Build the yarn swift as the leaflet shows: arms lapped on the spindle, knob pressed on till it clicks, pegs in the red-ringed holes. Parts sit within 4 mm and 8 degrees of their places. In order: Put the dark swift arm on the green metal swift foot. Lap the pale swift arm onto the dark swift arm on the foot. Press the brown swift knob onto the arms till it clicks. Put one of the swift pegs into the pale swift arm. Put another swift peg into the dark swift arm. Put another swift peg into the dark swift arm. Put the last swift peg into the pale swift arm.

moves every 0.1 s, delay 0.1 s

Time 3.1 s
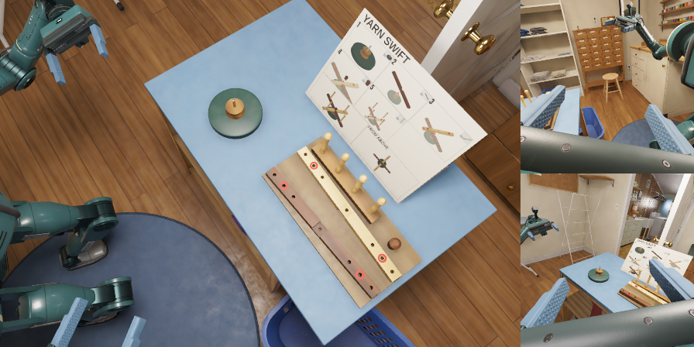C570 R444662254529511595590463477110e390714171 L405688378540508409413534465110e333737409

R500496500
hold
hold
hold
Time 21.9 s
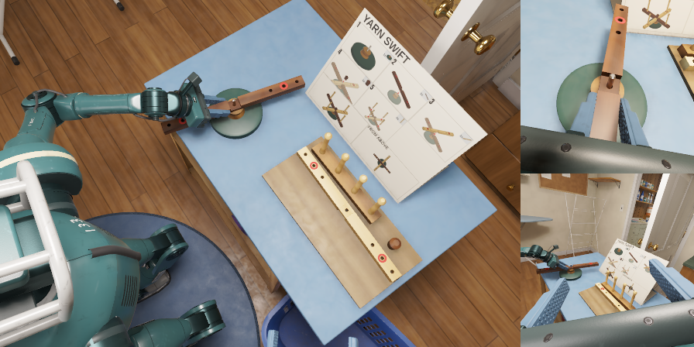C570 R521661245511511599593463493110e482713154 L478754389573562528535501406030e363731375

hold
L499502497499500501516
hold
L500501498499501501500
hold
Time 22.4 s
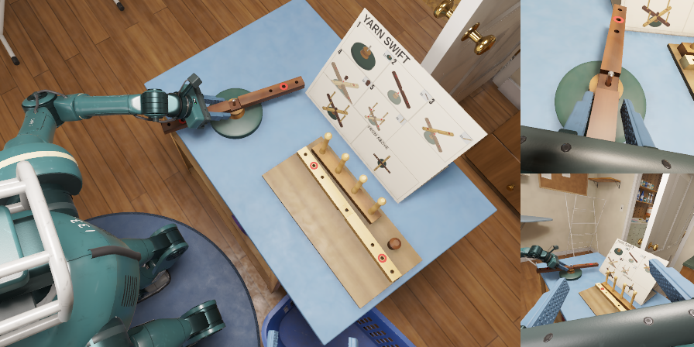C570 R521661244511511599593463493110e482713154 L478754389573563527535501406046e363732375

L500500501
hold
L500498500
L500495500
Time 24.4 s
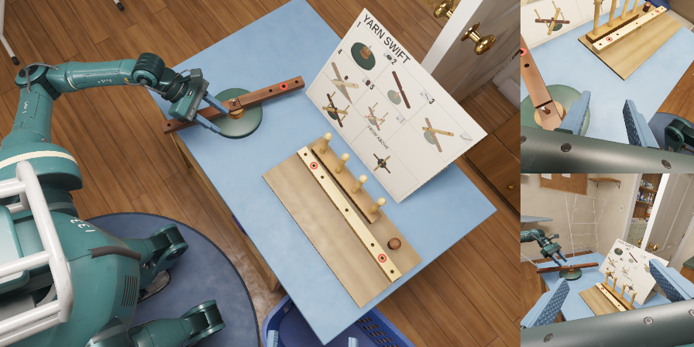C570 R521661245511511599593463493110e482713154 L477732365568567471460501408046e368717385

L499498485500511501500
L500499490500508500500
L500499495
L500500498500502500500
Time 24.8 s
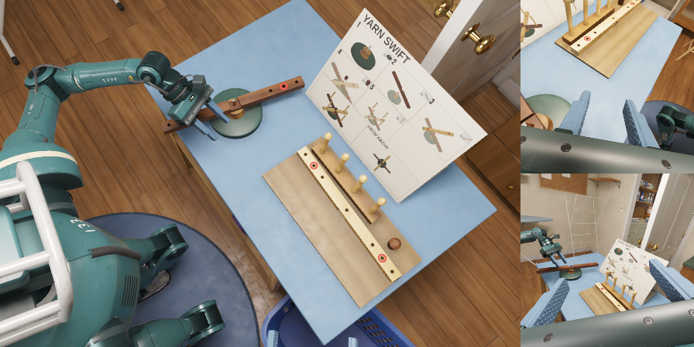C570 R521661245511511599593463493110e482713154 L477731361564567462449501414046e371718385

hold
L500500500
hold
B500500503
B500500510
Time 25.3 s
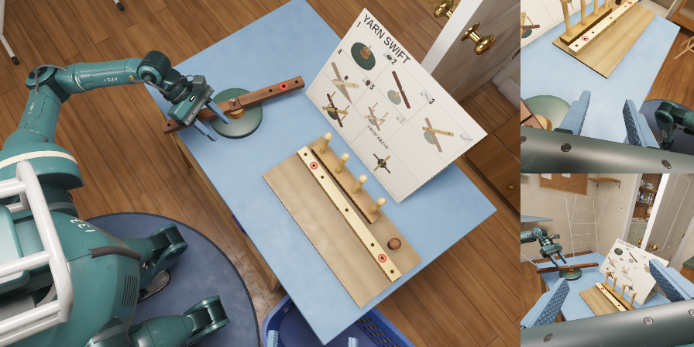C570 R521661245511511599593463494110e482713154 L477731360564567462448501415046e371718385

B500500521
B500500533
B500499544
B500499554
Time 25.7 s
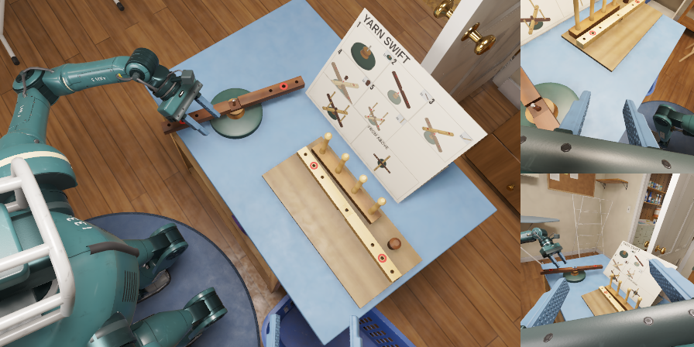C570 R522661255502511599593463502110e492713161 L468731367567567468456501410046e360718382

B500499562
B499500568
B499500574
B500500578
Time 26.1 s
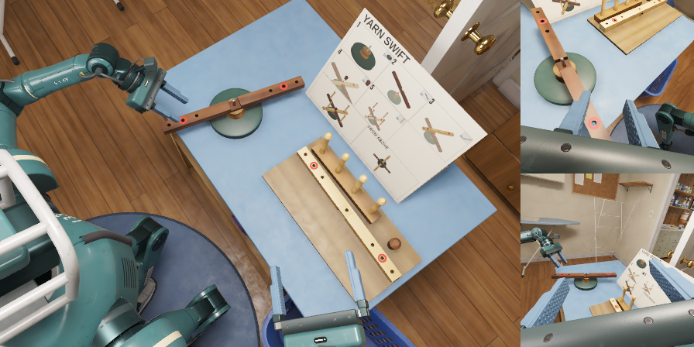C570 R520661278482511598591463520110e509713180 L445731377572567482475501403046e336718370

B500499580
B500499580
B500499577
B500499574
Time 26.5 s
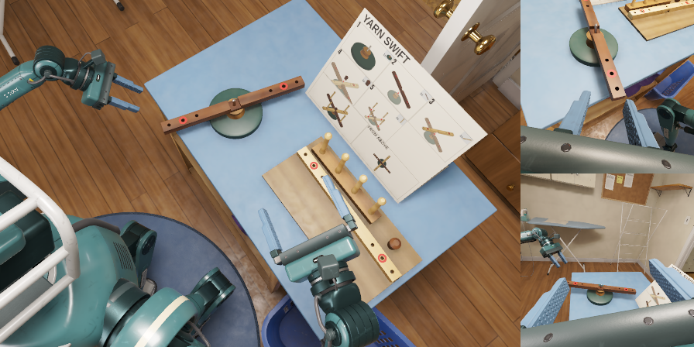C570 R513661305460511591583463541110e525713207 L417731383574567499498501400046e313718351

B499499570
B499500563
B500500554
B500500545
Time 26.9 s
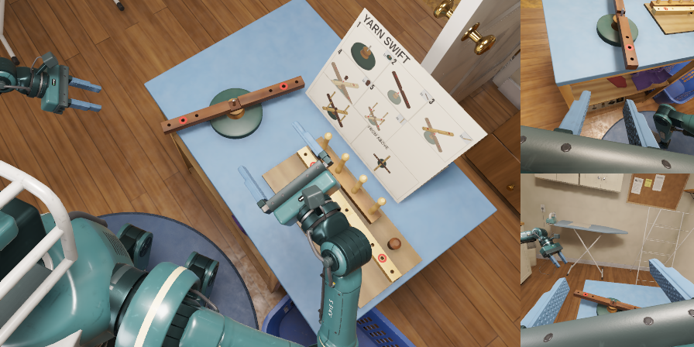C570 R502661324443511582574463556110e533713230 L393731383573567513517501401046e297718331

B500499535
B500500524
B500500512
hold
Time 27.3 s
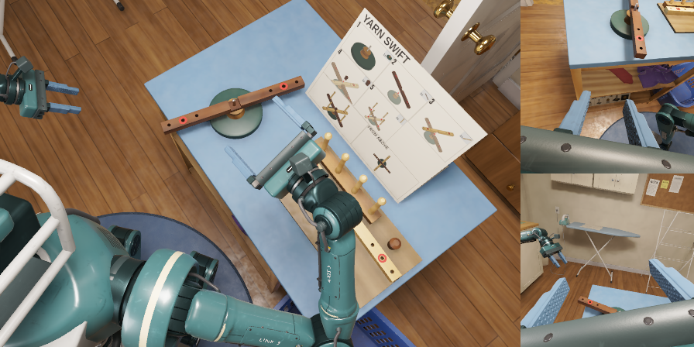C570 R497661332437511577569463562110e535713240 L383732381572567519525501403046e292718323

hold
hold
hold
R501500500500500500460
R505502499499500500460
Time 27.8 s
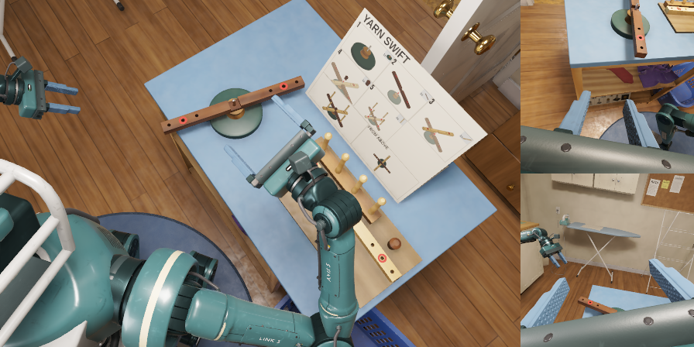C570 R497661331437511577570463562106e535713240 L384731381572567519525501403046e292718323

R510505497497501500460
R518512494494502499460
R526519492492503499460
R533526491491504499463
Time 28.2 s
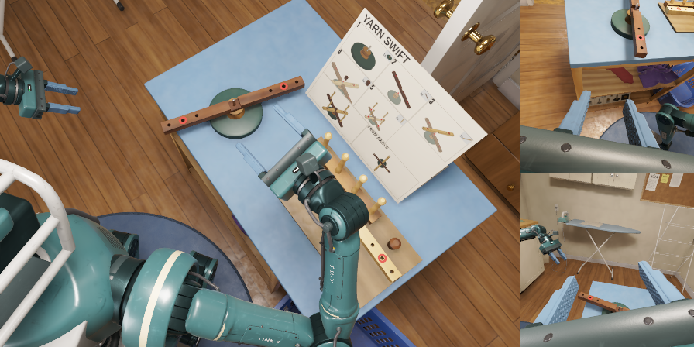C570 R504665329440517578571467562070e534715239 L384731381572567519525501403046e292718323

R536532489489504498500
R537536488488504498500
R536537489488504498500
R536538489488505498500
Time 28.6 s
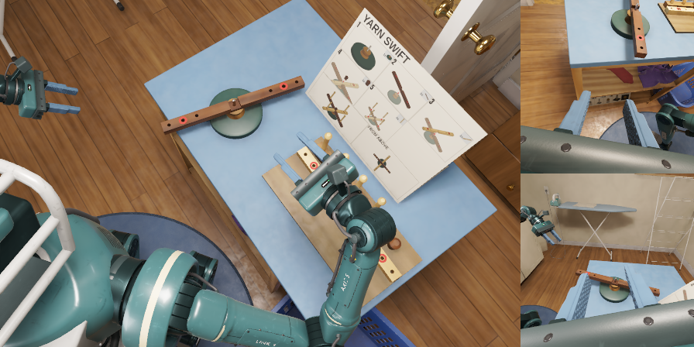C570 R518678325444529578574474563042e531721237 L384731381572567519525501403046e292718323

R536537488488505498500
R536538488488504499500
R535538489488504499500
R534539489488504498500
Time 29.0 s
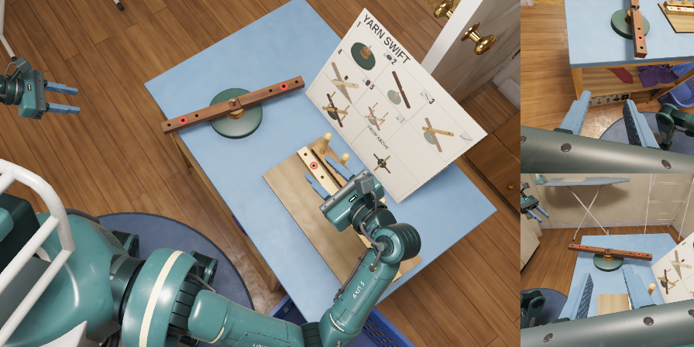C570 R534694320450543575577483561042e529722234 L384731381572567519525501403046e292718323

R534539489488504498500
R534539489488505498500
R534539489488505498500
R532539489488504498500e503490494
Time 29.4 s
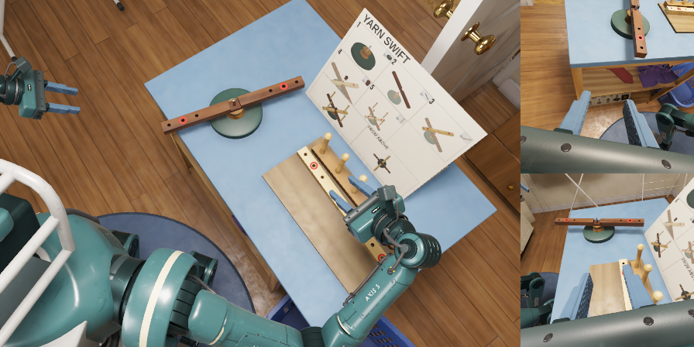C570 R549711316456557569581492558042e529721232 L384731381572567519525501403046e292718323

R529539490488504499500
R524534491490504499500
R518527493492503498500
R511518496495502498500
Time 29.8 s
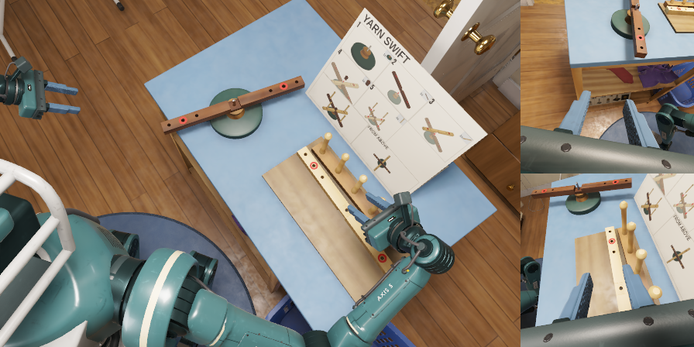C570 R560726312460568562584499555042e530717231 L384731381572567519525501403046e292718323

R506510498497501499500
R502504499
R500501500
hold
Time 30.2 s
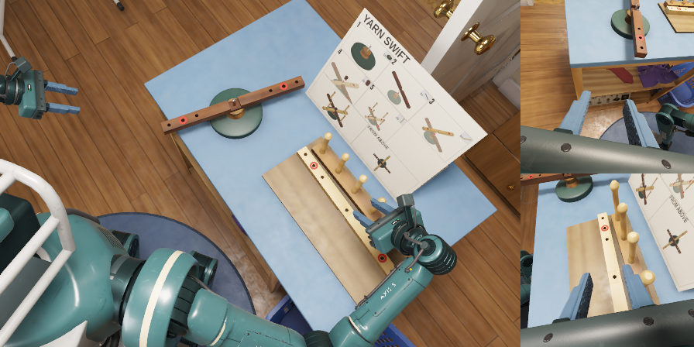C570 R563730311462571560584500554042e531717231 L384731381572567519525501403046e292718323

hold
R501504500500500500496
R501509499
R502517498
R503525497
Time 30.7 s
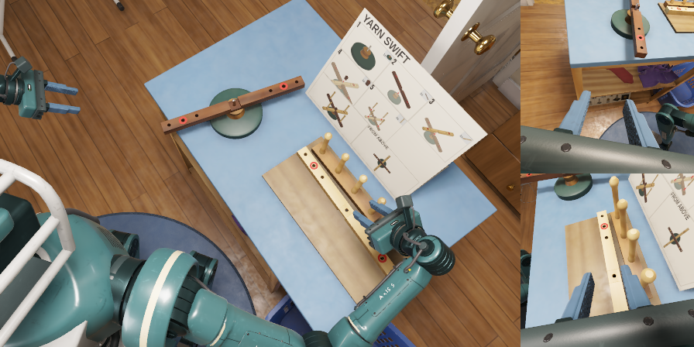C570 R563735311462571559584500554038e530718230 L384731381572567519525501403046e292718323

R504531496
R503534496
R503535498
R501535499
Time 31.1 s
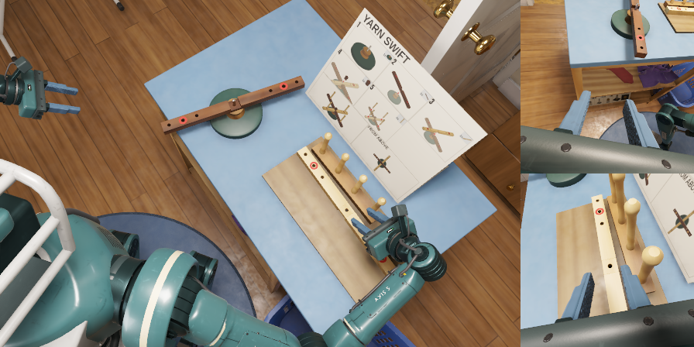C570 R565750309462571559584500554038e528723230 L384731381572567519525501403046e292718323

R501532499
R500528499
R500522500
R500516500
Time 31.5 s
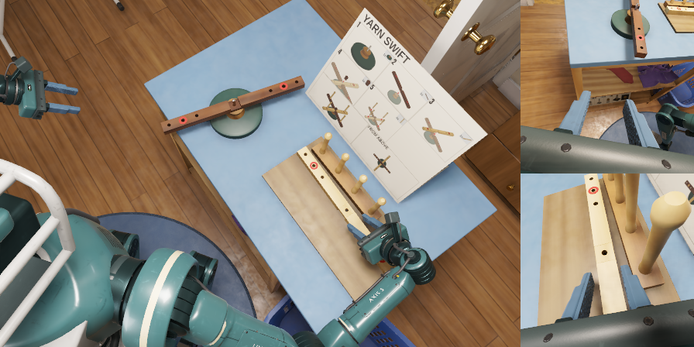C570 R565760309462571559584500554038e526726230 L384731381572567519525501403046e292718323

R500510500
R500505500
hold
hold
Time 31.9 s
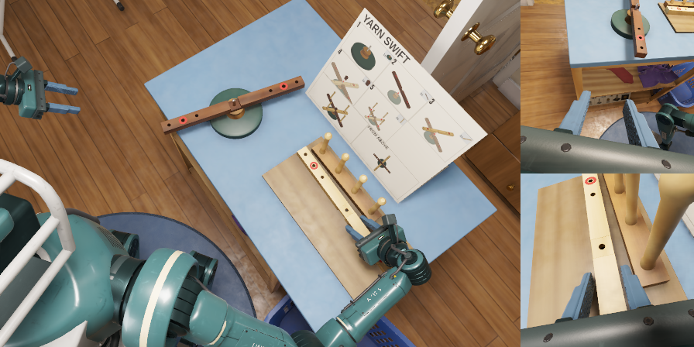C570 R565763309462571560584500554038e525727231 L384731381572567519525501403046e292718323

R500500500500499500462
hold
R500500500500500500500
hold
R500500500
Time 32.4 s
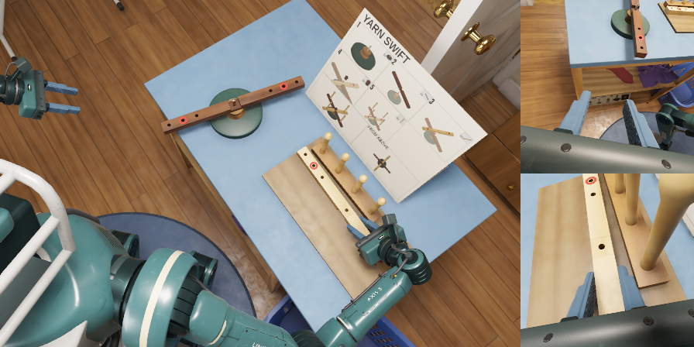C570 R565762309462571559584500554029e525727231 L384731381572567519525501403046e292718323

R500498500
R500496500
R500490500
R500485500
R500479500
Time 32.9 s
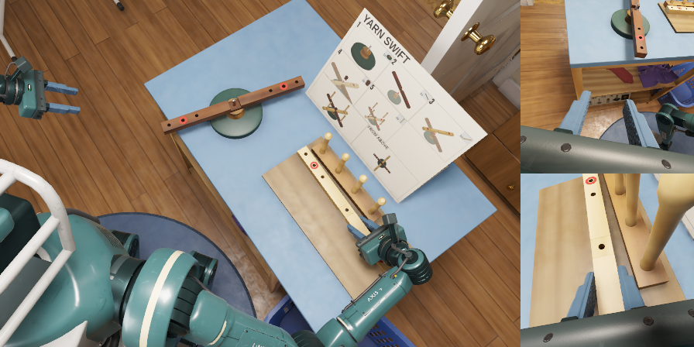C570 R565760309462571559584500554029e526726230 L384731381572567519525501403046e292718323

R500475500
R500472500
R500474500
R500481500
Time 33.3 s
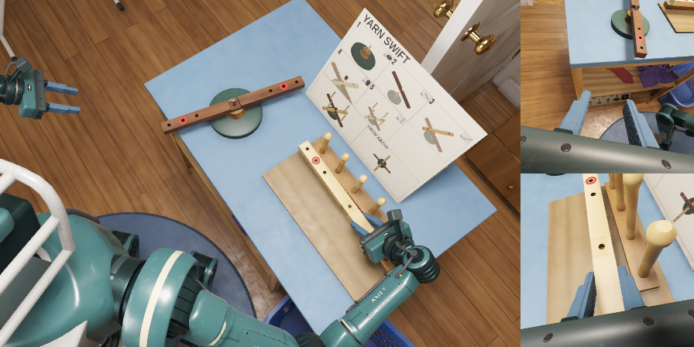C570 R565748309462571559584500554029e528722229 L384731381572567519525501403046e292718323

R500488500
R500494500
hold
hold
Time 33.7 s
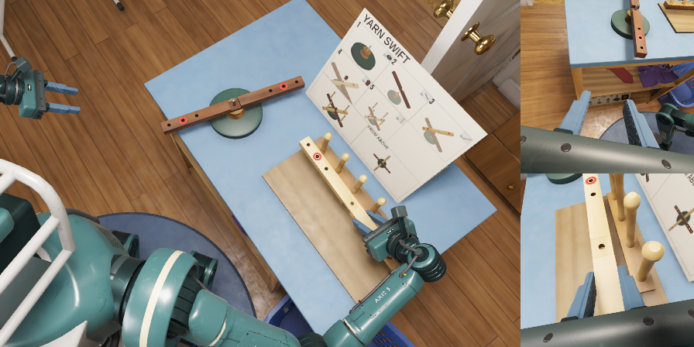C570 R565745309462571559584500554029e528721229 L384731381572567519525501403046e292718323

hold
R497497504
R492494508501501500500
R484491516
R476491523500502500500
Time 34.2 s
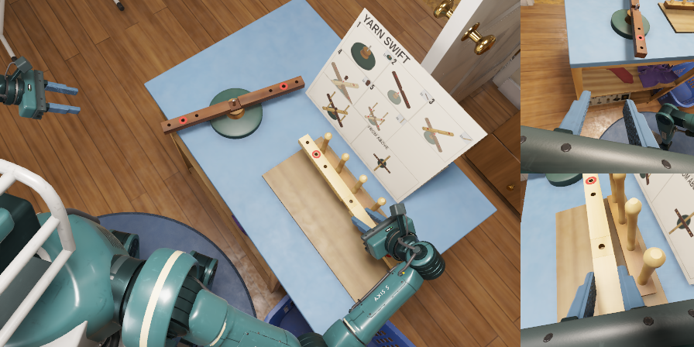C570 R561743313463571560585499553029e528722229 L384731381572567519525501403046e292718323

R469490530500503500500
R465491534501503501500
R462492537501502501500
R462493538501502500500
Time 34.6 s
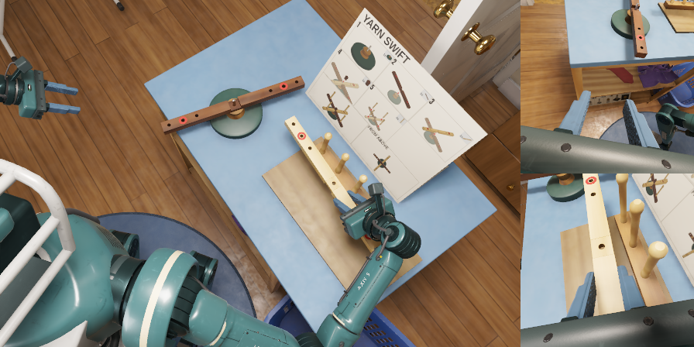C570 R546740327465571561587500550029e528723231 L384731381571567519525501403046e292718323

R462495538501503500500
R461495538501503501500e507495515
R462496538501502500500e509493519
R462496538501502500500e510492522
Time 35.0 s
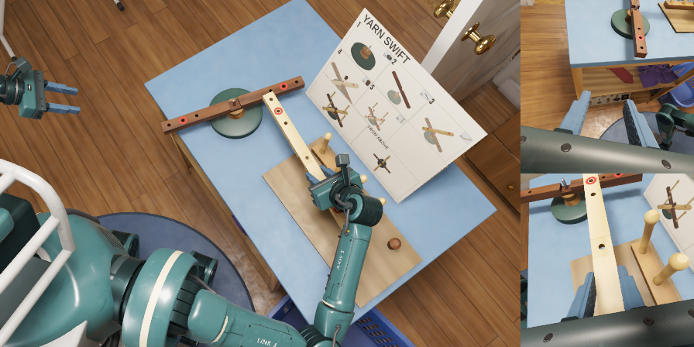C570 R532739340467571563589500546029e531720237 L384731381571567519525501403046e292718323

R461497538501503500500e509494527
R461498538501503500500e505502533
R462499538501503501500e499513539
R462499538501502501500e493520544
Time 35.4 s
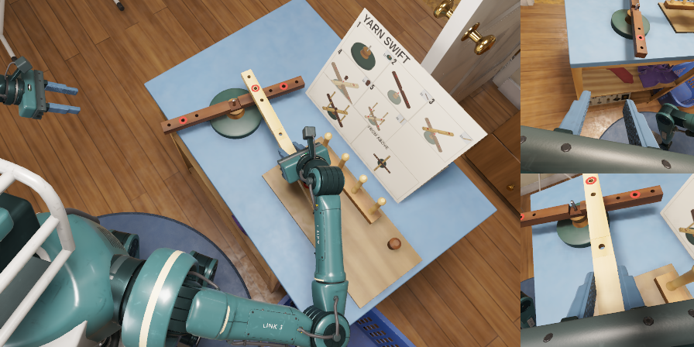C570 R515738356471571564591499542029e533721250 L384731381571567519525501403046e292718323

R461500538501502500500e489522546
R461500538501503500500
R463502537501503500500
R467504534501502500500
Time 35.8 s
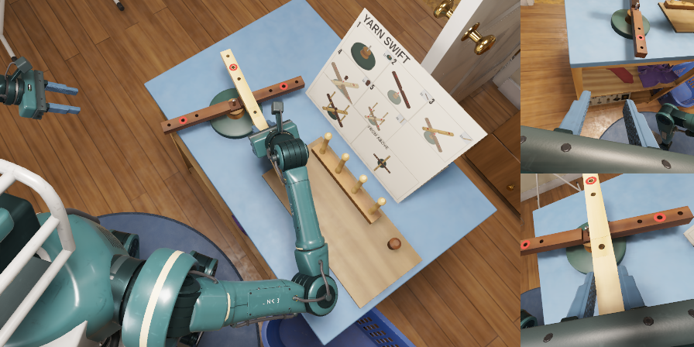C570 R499739371473571565592500538029e527729270 L384731381571567519525501403046e292718323

R473506527501502500500
R479506520
R487505512500501500500
R494504506
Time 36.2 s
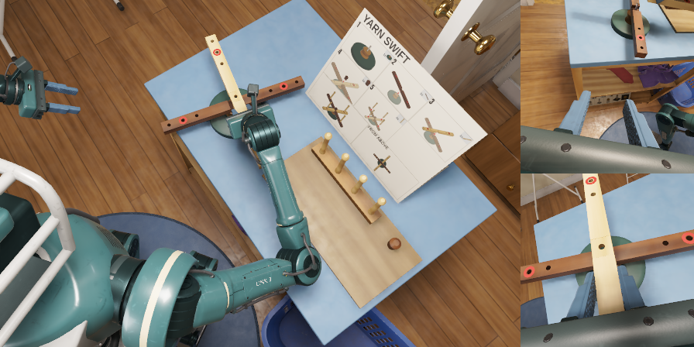C570 R488741382475570566593499536029e521733280 L384731381572567519525501403046e292718323

R498502502
hold
hold
hold
R501501500
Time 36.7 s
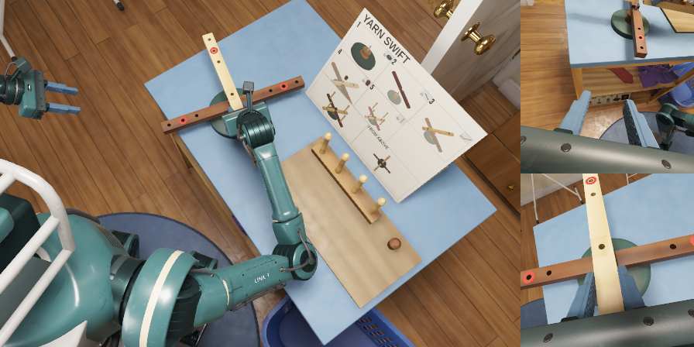C570 R487742383475571566593499536029e521733281 L384731381572567519525501403046e292718323

R501502500
R502504499500501501500
R502505499
R502504499500500501500
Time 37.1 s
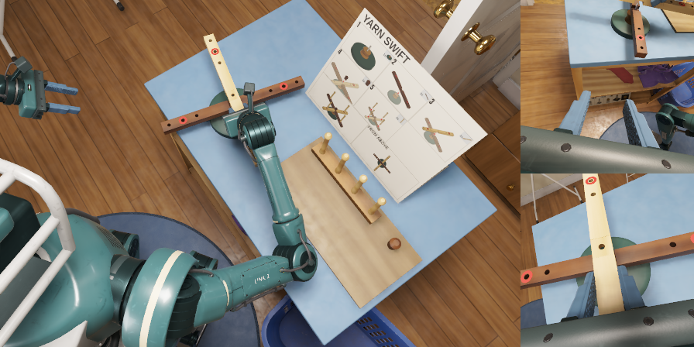C570 R488744383475571566594500535029e521734280 L384731381572567519525501403046e292718323

R501503499
R500504500
R500505500
R500506500
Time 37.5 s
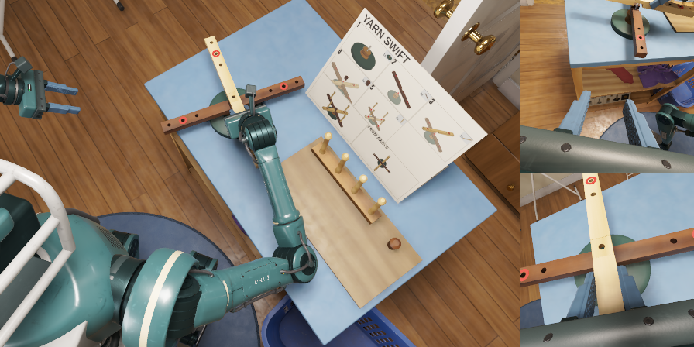C570 R488746382474571566594501535029e521734279 L384731381572567519525501403046e292718323

R500506500
R499504499
R499503497
R499503498
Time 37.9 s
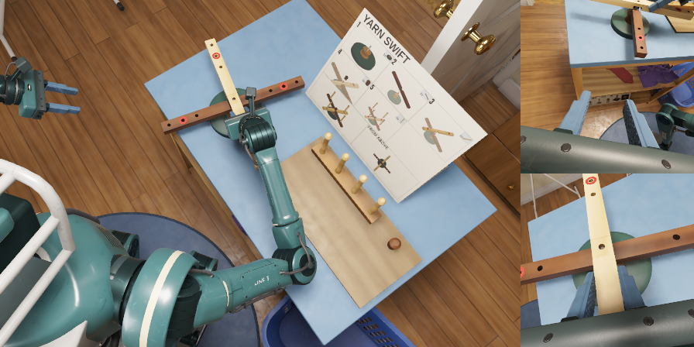C570 R488748382475570566594500535029e521735278 L384732381572567519525501403046e292718323

R500506498
R500507498
R500506499499500500500
R500505499
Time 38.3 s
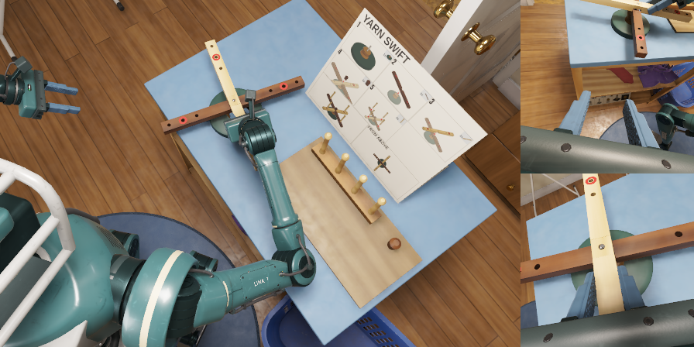C570 R488751382475571566594501535029e520736277 L384731381572567519525501403046e292718323

R500503499
R501503500
R501503500
hold
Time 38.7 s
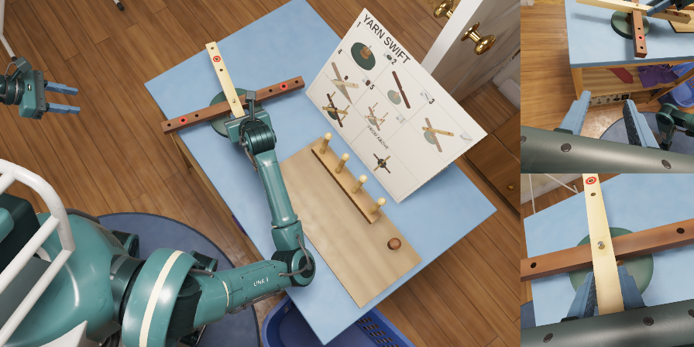C570 R488752382475571566594501535029e520736277 L384731381572567519525501403046e292718323

R500500500
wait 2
R500501500
R500503501501500499517
R500503501
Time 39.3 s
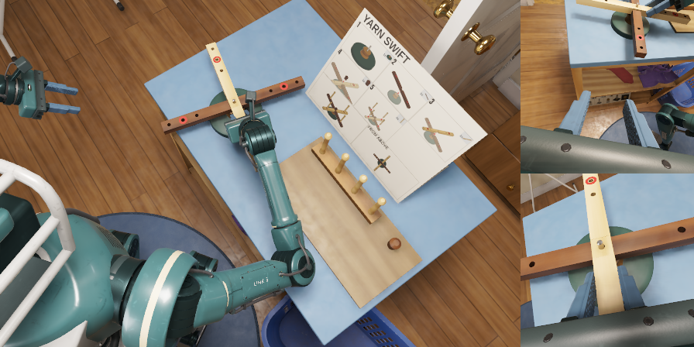C570 R488753382475571566594500535031e520736277 L384731381572567519525501403046e292718323

hold
hold
hold
R501497500
R501492499
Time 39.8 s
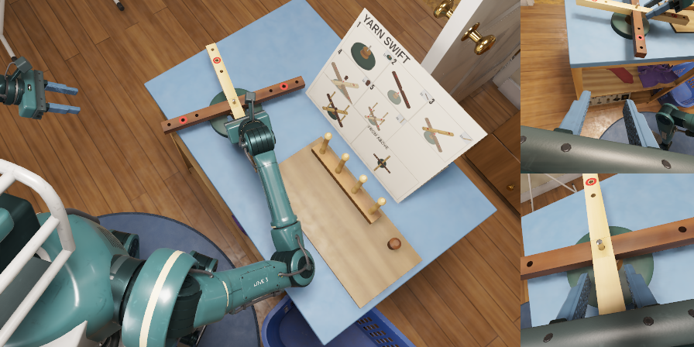C570 R488753382475571566594500535046e520736277 L384731381572567519525501403046e292718323

R502483498500501500500
R505477495500503500500
R512473489500506500500
R520473482500509500500
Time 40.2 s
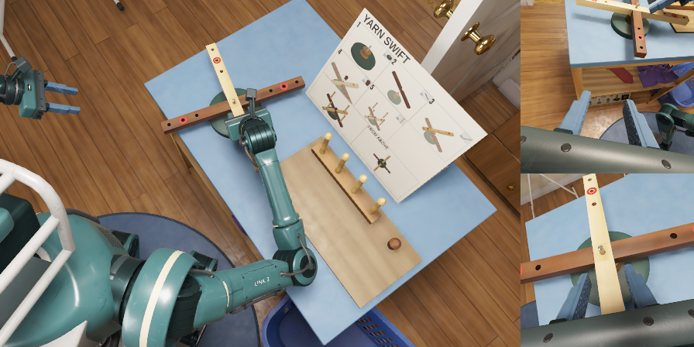C570 R490745381477571567595500532046e523733276 L384731381572567519525501403046e292718323

R528478473500511500500e513490475
R534486467500512500500
R539495463501513500500
R541500462501514500500
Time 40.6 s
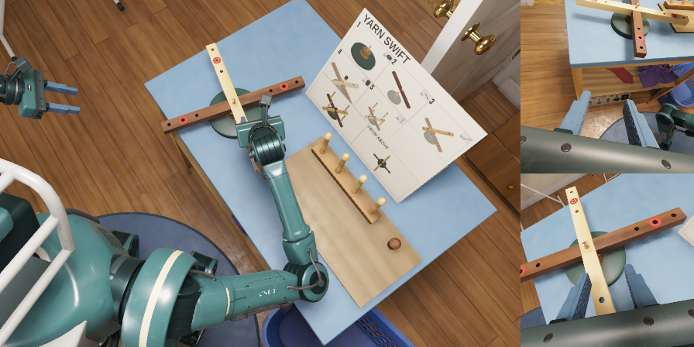C570 R505737367491570571599499514046e529728262 L384731381572567519525501403046e292718323

R540503461500514500500
R539505461500514499500e506479449
R539507461500513499500e496491452
R540508462500513500500e487505457
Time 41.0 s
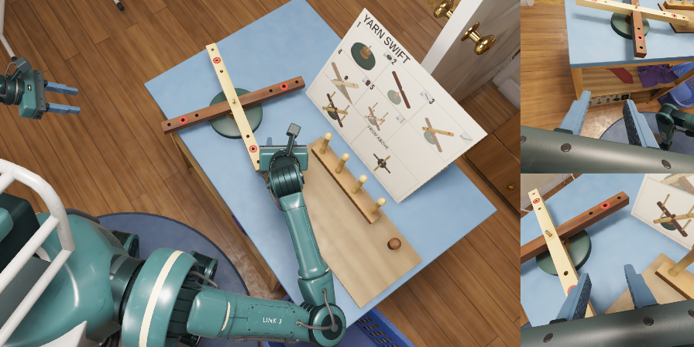C570 R519738353504569572600499496046e532720240 L384731381572567519525501403046e292718323

R541509461500514500500
R541509460500514500500
R541510459500514500500
R541511458500515499500
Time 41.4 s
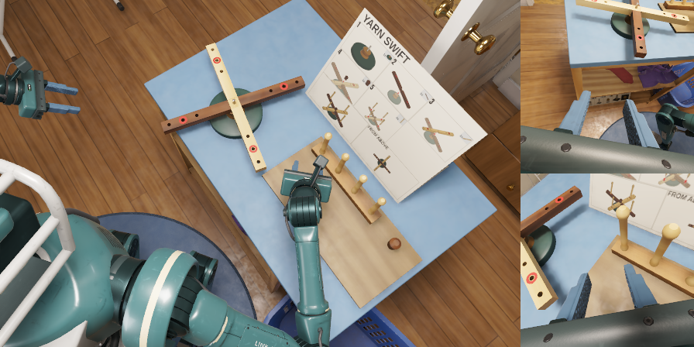C570 R538741335518568571597500476046e522727224 L384731381572567519525501403046e292718323

R541511458500515499500
R541510459500514500500
R541510459500514500500
R540511459500514500500
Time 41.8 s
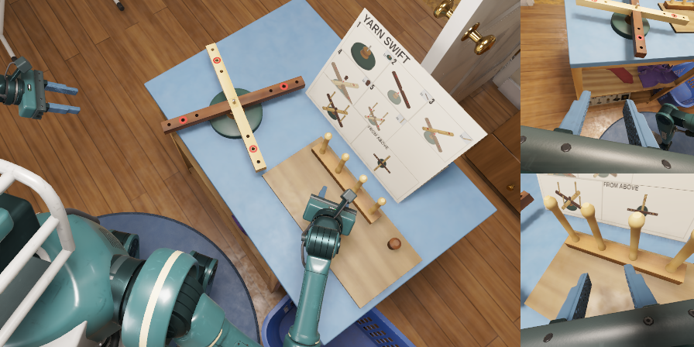C570 R555745318532568566590499457046e511733215 L384731381572567519525501403046e292718323

R540510459500514500500
R539508459500514500500
R537506460500514500500e489501491
R534505463500513499500e493499493
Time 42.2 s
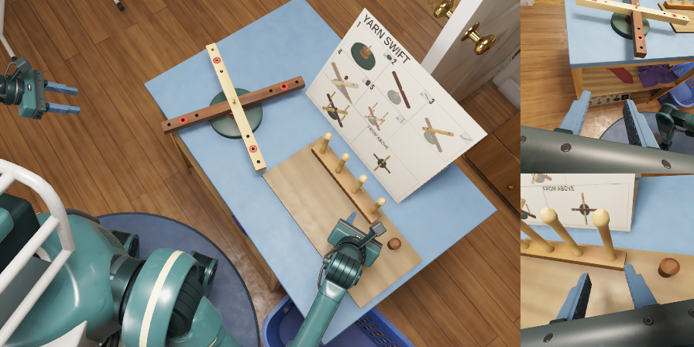C570 R570748303543567560581500441046e505735210 L384731381572567519525501403046e292718323

R529504470500510499500
R522503477500508500500
R515501485500506500500
R508501491
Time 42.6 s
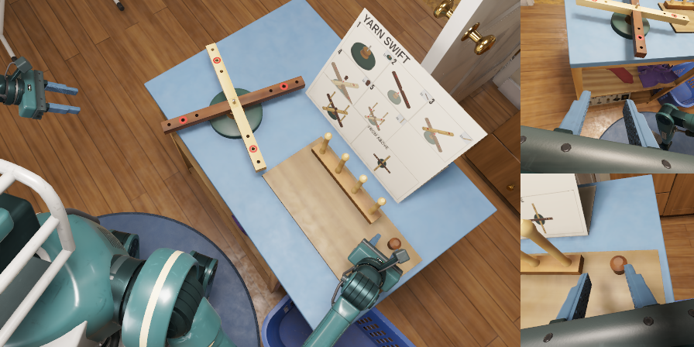C570 R582749292552567553572500431046e504735209 L384731381572567519525501403046e292718323

R503500497500501500500
R501500499
hold
hold
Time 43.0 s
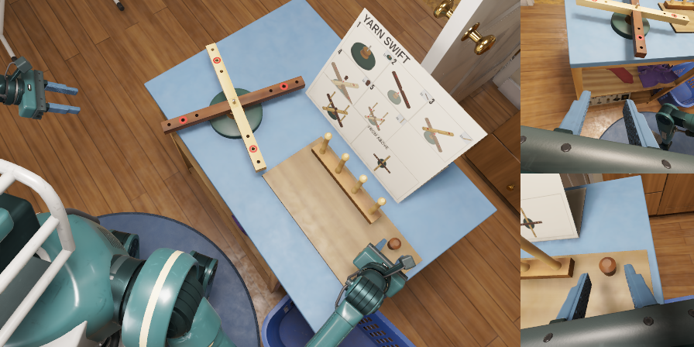C570 R583749290552567552571500429046e504735209 L384731381572567519525501403046e292718323

R502503502
R504506505
R507512508
R509516510
R511518512
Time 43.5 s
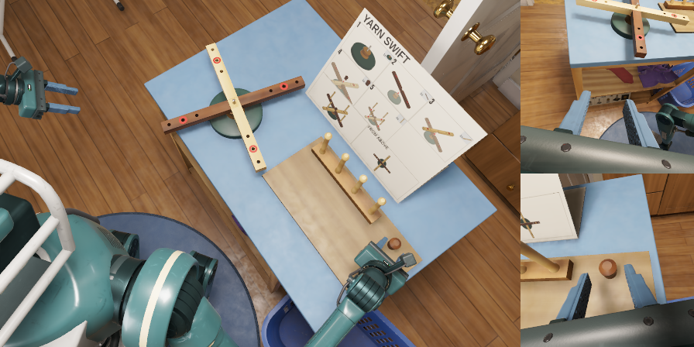C570 R586754293552567552571500429046e506735212 L384731381572567519525501403046e292718323

R511518512
R509516509
R506512506
R504507503
